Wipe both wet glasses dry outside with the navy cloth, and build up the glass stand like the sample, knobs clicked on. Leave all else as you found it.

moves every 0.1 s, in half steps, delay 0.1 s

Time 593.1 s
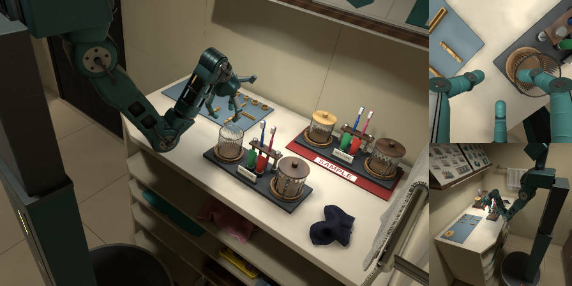C539 R520670501516599505463511408050t500468652i530517652m471517652e470667462

R468494622508494497500t500505500i496497500m504497500
R470494621510496498500t500501500m501499500
R468494619511494497500t500506499i495497498m505497498
R468496619513494498500t500501500i498499500m502499500
R470500618517494494500t500504499i494497498m506497498
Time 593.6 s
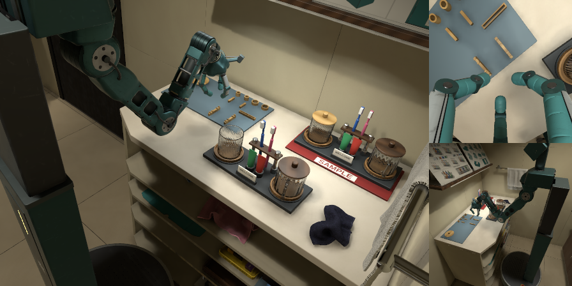C539 R512669533518598512468518407034t500475652i522513652m478513652e466663476

R470502618524494490500t500499501i500500501m499501501
R468504614531492485500
R470506612536492482500i502501501
R471512611539492485500t500499500
R473518612537492491500
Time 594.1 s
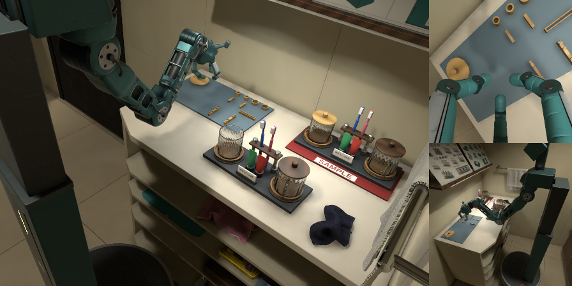C539 R505670565526590536477542412033t500475653i521512652m478513652e458663481

R473524612528492499500
R475530612519490507500
R481536598496492516500
R486538581475492523500
R491542561471494522500
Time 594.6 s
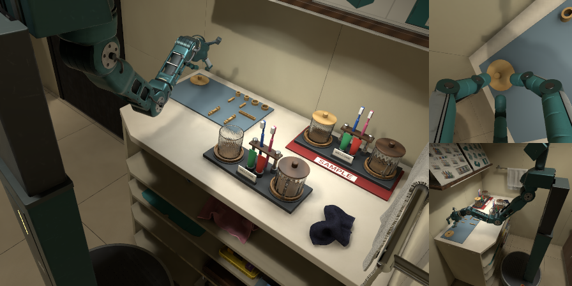C539 R498677593519586547480550416034t500475653i522513652m478513652e459651495

R494550544476496516500
R496546524485498510500
R499530510
R501518501
R501512499
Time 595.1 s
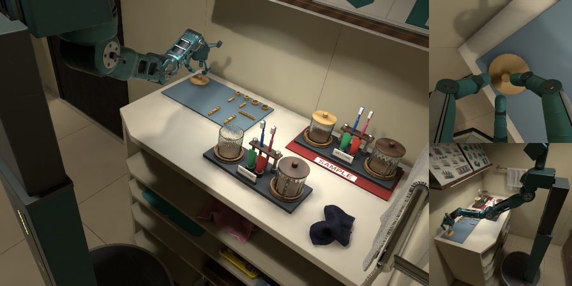C539 R496687601508594533478534409034t500475653i522513652m478513652e462638504

R501506499
hold
hold
R503508500
R506518500
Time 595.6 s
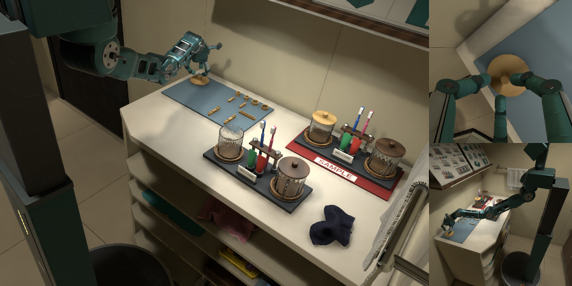C539 R496689601508594534478535409034t500475653i522513652m478513652e462638504

R506526500
R504530501
R501526501
R500516500
R499508499
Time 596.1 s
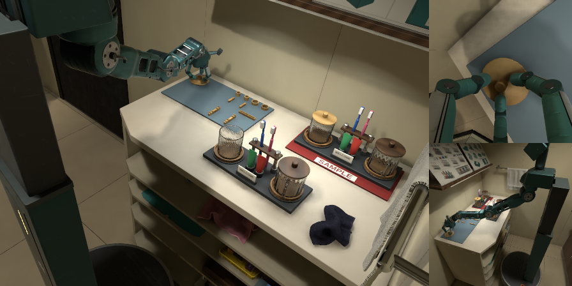C539 R497695601508594534478535409034t500475653i522513652m478513652e463636505

hold
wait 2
Rt500505500i496498500m504498500
hold
Rt500505500i496498500m504498500
Rt500506500i496498500m504498500
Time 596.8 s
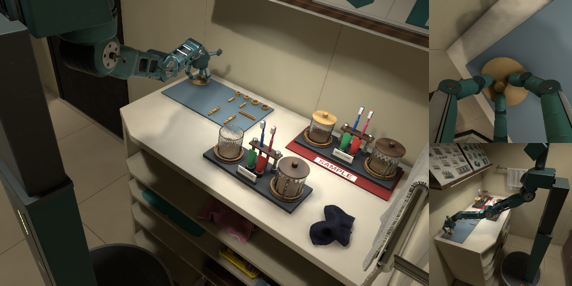C539 R497696601508594534478535409026t500479653i519511652m481511652e463636505

Rt500505500i496498500m504498500
Rt500505500i496498500m504498500
Rt500500499i496498500m504498500
Ri496498500m504498500
Rt500504498i497498498m503498498
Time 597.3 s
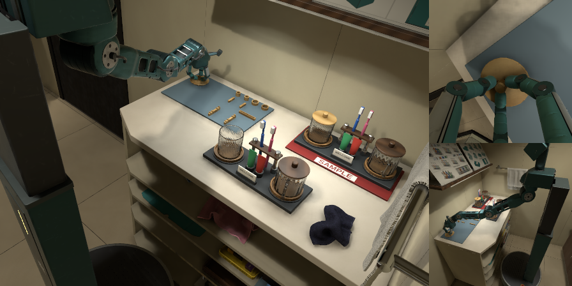C539 R497696601508594534478535409016t500483652i514508653m486508653e463636505

Rt500512496i489494494m511494494
Rt500517493i482489488m518489488
Rt500517491i479488486m521488486
R500498500
R500492500i480489487m520489487
R501474499t500516492
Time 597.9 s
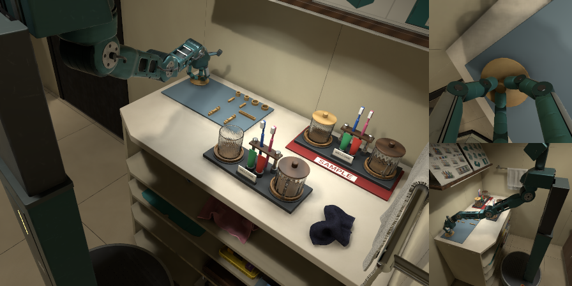C539 R497696601508594534478535409012t500486652i513507652m487507652e463637505

R503450491m520489487
R505438480507502496500
R506444465517504491500
R508454452525504488500
R512454442527506487500
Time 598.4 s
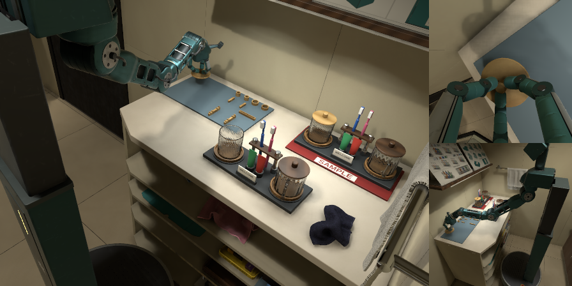C539 R498683596512591541478542412012t500486652i513507652m487507652e460651495

R518450420525508485500
R523450401520510485500i480490487m520490487
R526456386508510489500t500516491i480490487m520490487
R529462381498510493500i480490487m520490487
R530470379490510499500i480490487m520490487
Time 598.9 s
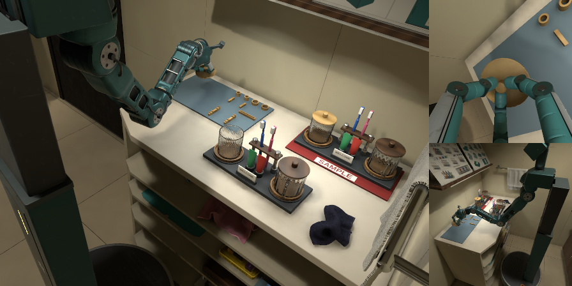C539 R503671572526581553478558422012t500486652i513507651m487507651e456667475

R533474379486510503500i480490487m520490487
R533478379483510506500i480490487m520490487
R532482378482510510500i479491487m520491487
R532486378480510512500i479491487m521491487
R533488376480510515500i479491488m521491488
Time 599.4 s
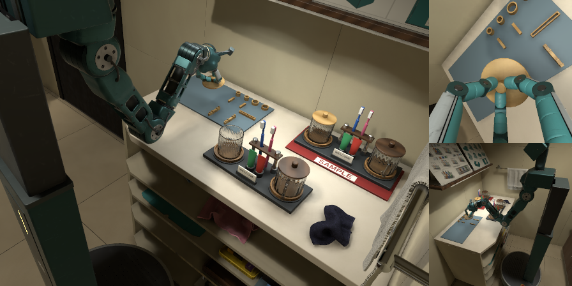C539 R511666540526588540468547418012t500486652i513507651m487507651e460670466

R534492378481508517500i479491488m521491488
R536494376483508517500i479491488m521491488
R534496375485508516500i479491488m521491488
R534498375488508513500i479491488m521491488
R534502375492508511500i479491488m521491488
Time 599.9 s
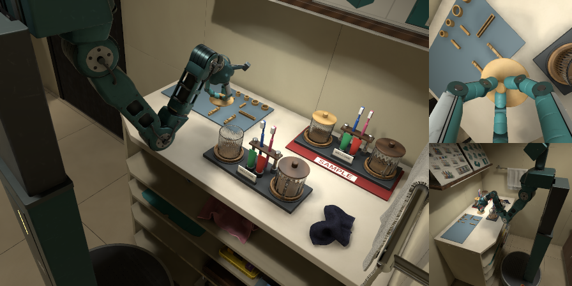C539 R519664507516595526457530415012t500486652i513507652m487507652e470669457

R532506381496508507500i479491488m521492488
R526508398497508503500t500517491i479492488m521492488
R518510420497506500500i479492488m521492488
R512514447499504501500i479492488m521492488
R508514472499502501500i479492488m521492488
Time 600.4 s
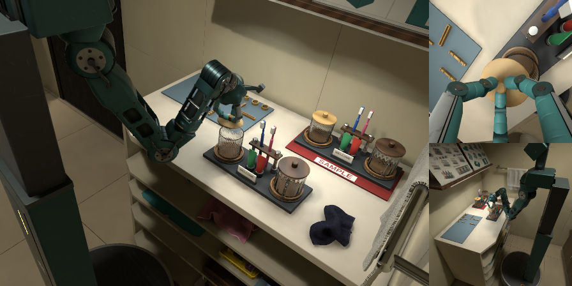C539 R525666481514596522450526417012t500486652i513507652m487507652e472670445

R504510490i479492488m521492488
R503506497i479492488m521492488
R500504500i479492488m521492488
Ri479492488m521493488
Ri479493488m521493488
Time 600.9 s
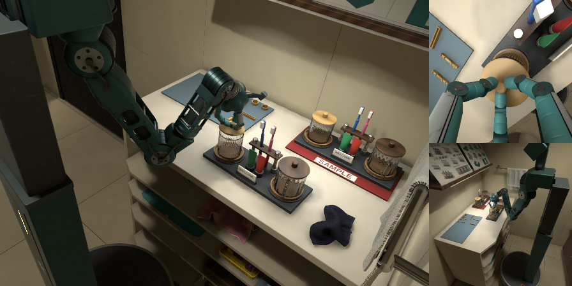C539 R526669479514597522449526418012t500486652i513507652m487507652e471671444

Ri478493488m521493488
R500500500501500499500i478493488m522493488
R500500500506500497500i478493488m522493488
R500502500511500497500i478493488m522493488
R500504500513500496500i478493488m522493488
R500508497510500496500i478493488m522493488
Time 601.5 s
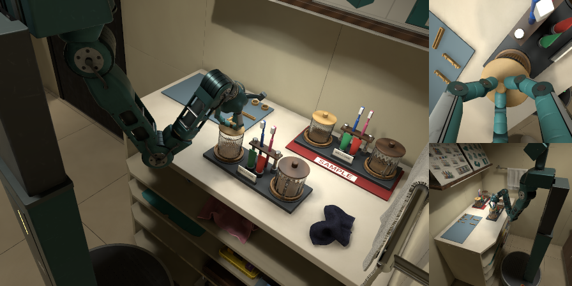C539 R526669479515595527450531419012t500486652i513507652m487507652e468672442

R500510500506500497500i478493488m522493488
R500512500i478493488m522493488
R500512500i478493488m522493488
R500512500i478493488m522493488
R500508500i478493488m522493488
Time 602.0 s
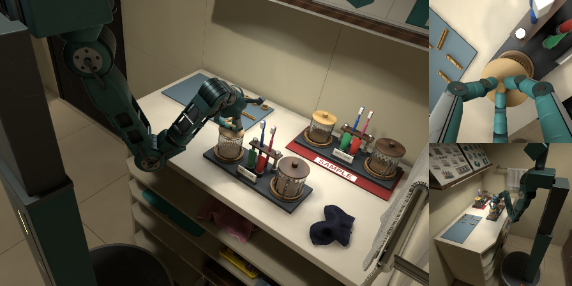C539 R526672479517594530451535420012t500486652i513507652m487507652e464674441

R500506500i478493487m522493487
Ri478493487m522493487
Ri478493487m522493487
Ri478493488m522493488
Rt500516491i478493488m522493488
Rt500511495i485495493m515495493
Rt500503499i496499499m504499499
R500500500t500499500i501500500m499500500
Rt500499500i501501500m499501500
R501498501t500498499i501501499m498501499
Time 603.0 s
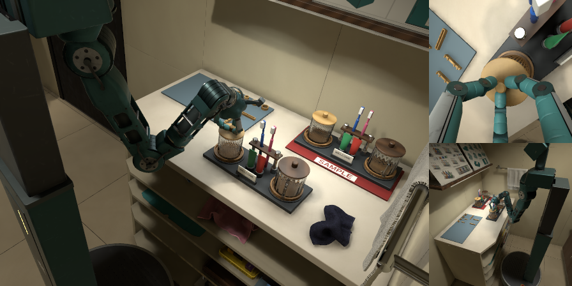C539 R526672479517594530451535420016t500484652i514508652m485508652e464674441

R501494501t500498499i502501499m498501499
R500484500t500492500i506504500m494504500
R500466500t500487501i511506501m489506501
R496448510499498499500t500488501i510506501
R488432536494488497500
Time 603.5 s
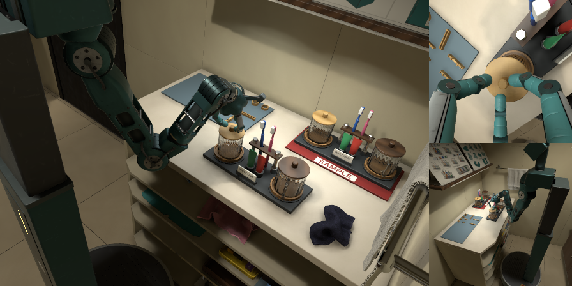C539 R526666479517594530451535420038t500472653i523514652m476514652e469672442

R479428565490478493500
R469442590490470487500
R464462604488466483500
R461480607487464485500
R465490603486466489500
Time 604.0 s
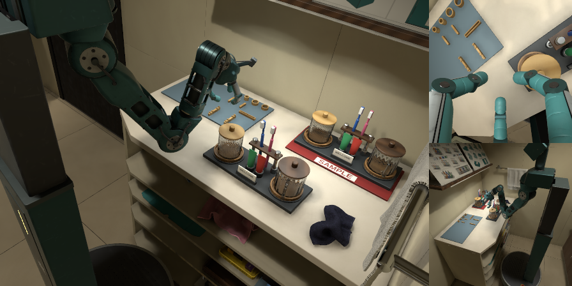C539 R518653502521595525477529407044t500470653i526515653m474515653e478664459

R471500585486472495500
R479508565489478497500
R487512543492484500500
R493512521496492501500
R497510509499496501500
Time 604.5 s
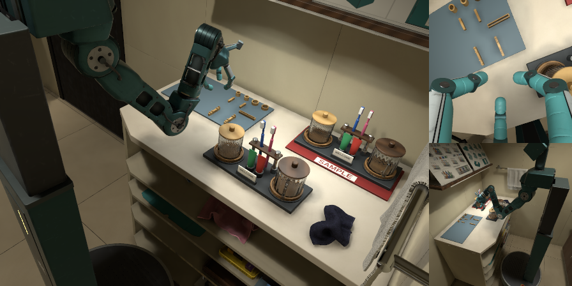C539 R513655517519596519495520402044t500470653i526515653m474515653e476661469

R499508501
R500504500500500500500
hold
hold
hold
